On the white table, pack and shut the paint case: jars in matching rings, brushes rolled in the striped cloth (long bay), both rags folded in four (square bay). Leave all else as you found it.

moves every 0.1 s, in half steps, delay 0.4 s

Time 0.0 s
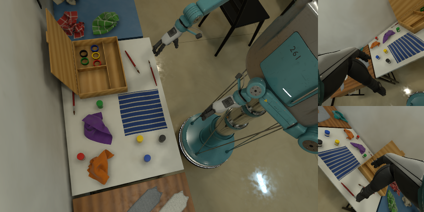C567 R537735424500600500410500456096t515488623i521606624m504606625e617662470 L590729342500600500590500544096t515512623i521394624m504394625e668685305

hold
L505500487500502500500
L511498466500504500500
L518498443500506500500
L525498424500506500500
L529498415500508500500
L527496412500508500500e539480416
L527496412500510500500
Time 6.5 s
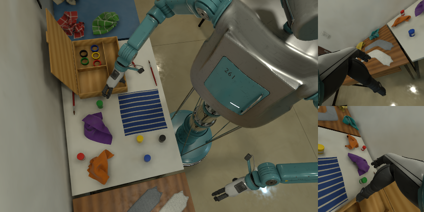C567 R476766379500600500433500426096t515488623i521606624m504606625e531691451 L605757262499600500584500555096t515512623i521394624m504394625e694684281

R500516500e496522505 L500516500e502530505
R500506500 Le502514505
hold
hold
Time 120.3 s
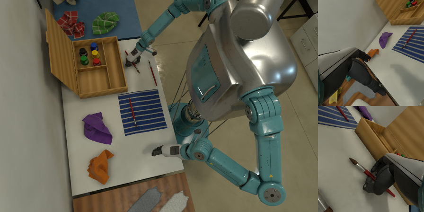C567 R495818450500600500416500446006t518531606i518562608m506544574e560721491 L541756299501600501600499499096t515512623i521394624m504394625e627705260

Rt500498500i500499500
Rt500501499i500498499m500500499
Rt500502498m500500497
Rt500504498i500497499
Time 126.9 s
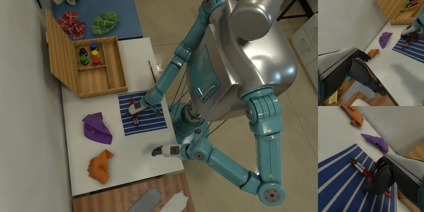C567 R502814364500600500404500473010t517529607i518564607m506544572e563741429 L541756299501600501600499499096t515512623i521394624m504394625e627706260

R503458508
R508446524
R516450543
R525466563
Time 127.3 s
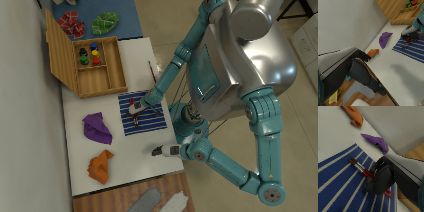C567 R503813364500600500404500473010t517529607i518564607m506544574e563742430 L541756299501600501600499499096t515512623i521394624m504394625e627706260

R529484575
R531496581
R530500582e528492584
R530500582
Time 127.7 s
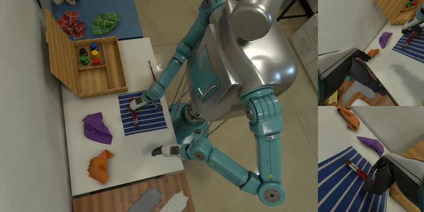C567 R506803372500600500404500473010t517529607i518564607m506544574e567743441 L541756299501600501600499499096t515512623i521394624m504394625e627705260

R530500582
R531502581500498500500
R530502582
R530504582
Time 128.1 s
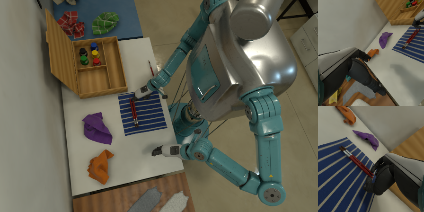C567 R511802387499600500404500473010t517529607i518564607m506544574e574742458 L541756299501600501600499499096t515512623i521394624m504394625e628705260

R528504584
R524506582
R522510583e513456567
R521514585501498498500e510454564
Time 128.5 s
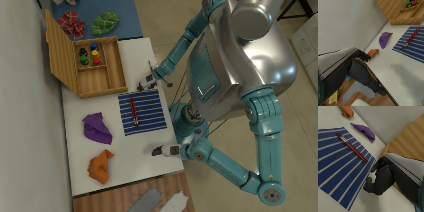C567 R519803406500600500404500472010t517529607i518564607m506544574e581737474 L541756299501600501600499499096t515512623i521394624m504394625e628705260

R520518583e513456554
R518532571e514470535
R513546556500500500500
R507550533
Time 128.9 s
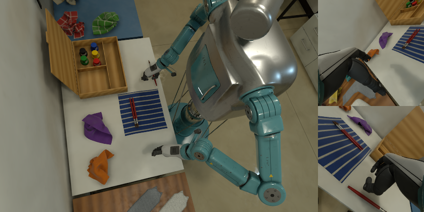C567 R523804422500600500404500472010t517529607i518564607m506544574e584728488 L541756299501600501600499499096t515512623i521394624m504394625e628705260

R505544510
R500526500
hold
hold
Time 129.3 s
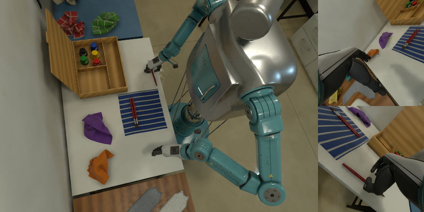C567 R526811436500600500404500471010t517529607i518564607m506544574e587724492 L541756299501600501600499499096t515512623i521394624m504394625e628705260

hold
hold
R500502500
R500504500
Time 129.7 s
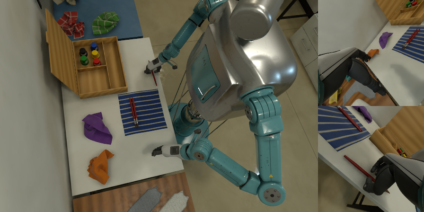C567 R526816436500600500404500471010t517529607i518564607m506544574e587726490 L541756299501600501600499499096t515512623i521394624m504394625e627705260

R500506500
R498508499
R498508499
R500506500
R501506498
R500508500
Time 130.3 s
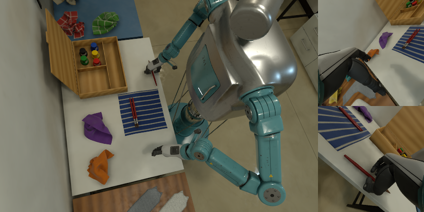C567 R526817436500600500404500471010t517529607i518564607m506544574e587727489 L541756299501600501600499499096t515512623i521394624m504394625e627705260

R500500500i500501501
hold
hold
hold
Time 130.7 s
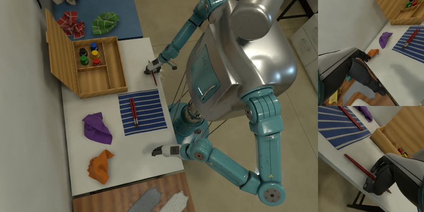C567 R526818436500600500404500471010t517529606i518564607m506544574e587727488 L541756299501600501600499499096t515512623i521394624m504394625e627705260

Ri499501501
hold
Rt500504500i500497501
Rt500505500i500496501
Ri500495500
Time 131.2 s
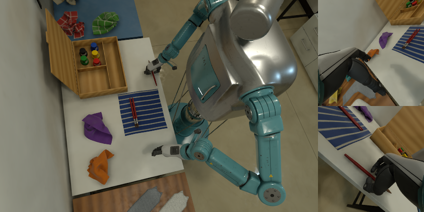C567 R526818436500600500404500471010t517529606i518564607m506544574e587727489 L541756299501600501600499499096t515512623i521394624m504394625e627705260

R502502501t500503500i500495500
Ri500495500
Rt500501500i500495500
Rt500502500i500495500
Rt500503500i500499500
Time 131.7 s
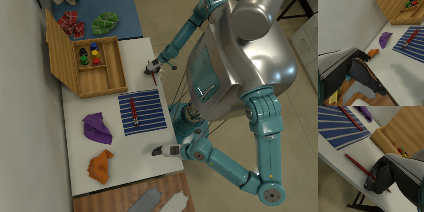C567 R526818436500600500404500471002t517534607i518559608m506544574e587727489 L541756299501600501600499499096t515512623i521394624m504394625e627705260

Rt500500499i500499499
Rt501502498i501497498m500500497
R500500500
R500500500t501503498m500500497
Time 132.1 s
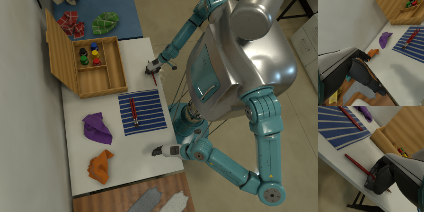C567 R526818436500600500404500471000t517535607i519556608m506544574e587727489 L541756299501600501600499499096t515512623i521394624m504394625e627705260

Ri500497499m500500497
Rt500503499m500500497
Rm500500497
Rm500500497
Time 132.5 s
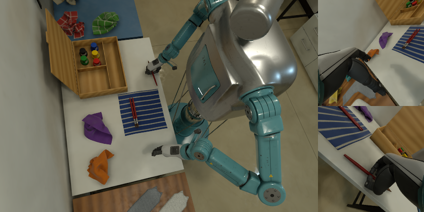C567 R526818436500600500404500471000t518535606i519555607m506544571e587727489 L541756299501600501600499499096t515512623i521394624m504394625e627705260

hold
Rm500500497
R500498500
R500492500
R500488500
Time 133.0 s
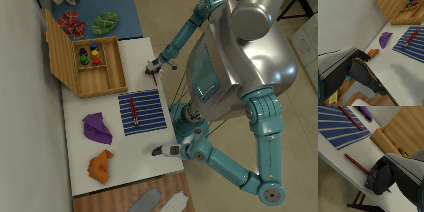C567 R526818436500600500404500471000t518535606i519555607m507544567e587727489 L541756299501600501600499499096t515512623i521394624m504394625e627705260

R500488500
R500488500
R500488500
R500492500
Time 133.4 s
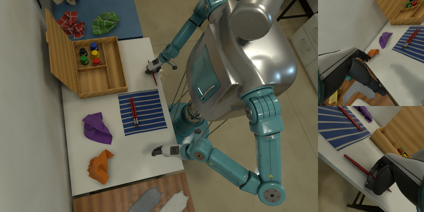C567 R526816436500600500404500471000t518535606i519555608m507544565e587726489 L541756299501600501600499499096t515512623i521394624m504394625e627705260

R500496500
hold
hold
R504480495
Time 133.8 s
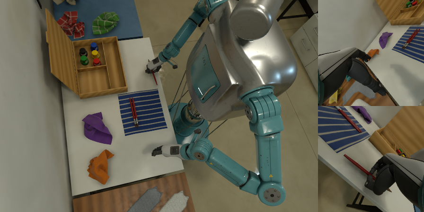C567 R526814436500600500404500471000t518535606i519555608m507544565e587725491 L541756299501600501600499499096t515512623i521394624m504394625e627705260

R506464485
R502460462
R495468440
R490478425
R488488420
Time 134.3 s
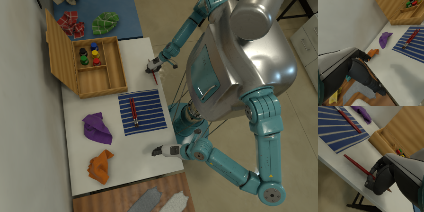C567 R527811435500600500404500471000t518535606i519555608m507544565e588724492 L541756299501600501600499499096t515512623i521394624m504394625e627705260

R486492420499502502500
R486494420e485540439
R483496421
R481496422
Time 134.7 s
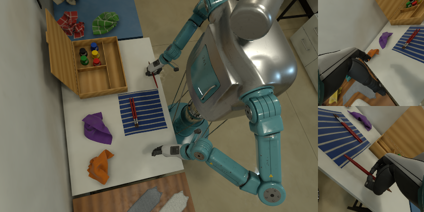C567 R525805420500600500404500471000t518535606i519555608m507544565e586730485 L541756299501600501600499499096t515512623i521394624m504394625e627705260

R478498423500502500500
R474498422
R467498425
R463500428
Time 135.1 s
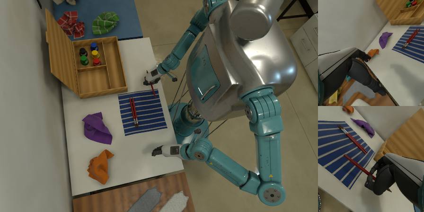C567 R522804404499600500404499472000t518535606i519555608m507544565e583738471 L541756299501600501600499499096t515512623i521394624m504394625e627706260

R460504431500502500500
R455506433
R450506434
R451508438e450496434
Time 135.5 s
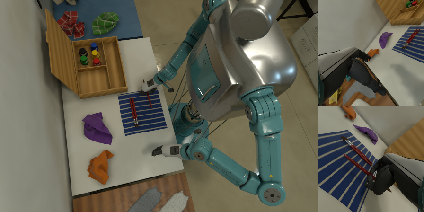C567 R516804390499600500404499473000t518535606i519555608m507544565e578743456 L541756299501600501600499499096t515512623i521394624m504394625e627706260

R456520442500502500500e453492437
R463532451e461488440
R479540471
R493538491i501496498
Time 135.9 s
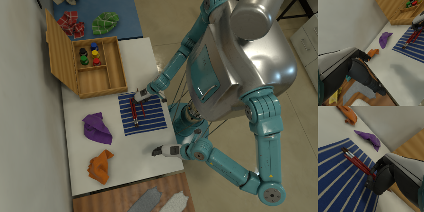C567 R505806374500600500403500474000t518535606i519555608m507544565e569744441 L541756299501600501600499499096t515512623i521394624m504394625e627706260

R499524502
hold
R500500500
hold
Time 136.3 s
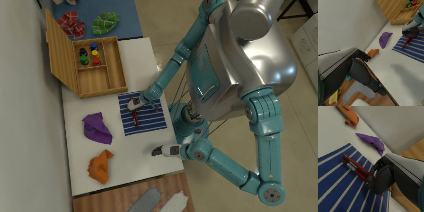C567 R500812367500600501403500475000t518535606i519555608m507544565e563742431 L541756299501600501600499499096t515512623i521394624m504394625e627705260

hold
R501502498498506499500
R501502496498510499500
R501502496500508500500
R500500500500504500500
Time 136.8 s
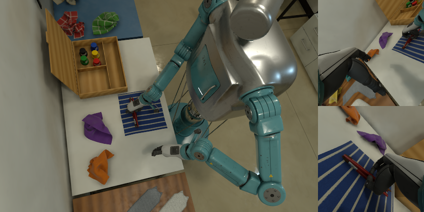C567 R500814367500600500403500475000t518535606i519555607m507544565e563742431 L541756299501600501600499499096t515512623i521394624m504394625e627705260

hold
hold
hold
Rt500501500i500498499
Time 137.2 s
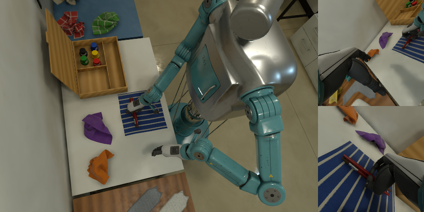C567 R501815367500600500402500480000t518535606i519555607m507544565e564742429 L541756299501600501600499499096t515512623i521394624m504394625e627705260

Rt499500500i500499500
Rt500499500i500501500
Rt500498500i500502500
Rt501497501i500503500
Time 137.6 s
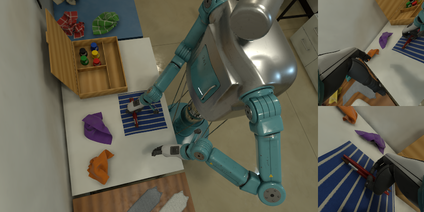C567 R501814367500600499402500480000t518535606i519555608m507544565e564742429 L541756299501600501600499499096t515512623i521394624m504394625e627705260

Rt501497500i500503500
Rt500498500i499506500m500499504
Rt500498500
Rt499500500m500500505
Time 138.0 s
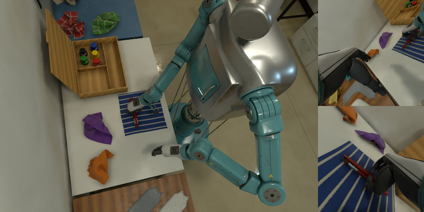C567 R501814367500600499402500480002t517533606i519557608m507544565e564742429 L541756299501600501600499499096t515512623i521394624m504394625e627705260

Rm500500505
Rt500501500m500500505
hold
hold
